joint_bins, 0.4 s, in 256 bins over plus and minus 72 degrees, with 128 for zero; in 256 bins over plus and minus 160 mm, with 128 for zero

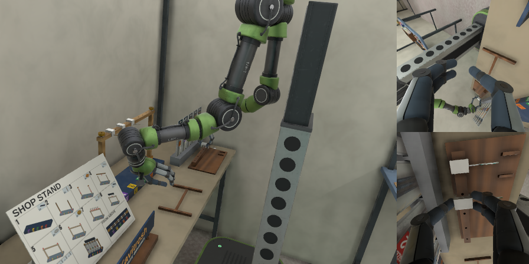R joints 26 -11 78 32 -37 130, 386 -332 75, -3 1 -100, -100 -6 3, 28, tips 0 -22 145, 12 23 146, -12 23 146. L joints 47 6 78 19 -102 151, 279 404 216, -61 -51 -61, 74 -8 -66, 22, tips 0 20 145, 12 -19 147, -12 -19 146. Torso joints 823. Base. Camera -123 1290 794, 30 -88 -36, -93 -36 10

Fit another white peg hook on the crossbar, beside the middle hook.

123 123 140 125 118 117 28 128 128 128 128 128 128 128 128 128 128 128 128 128 128 128 44 128 128 128 128 128 128 128 128 128 128 128 128 128
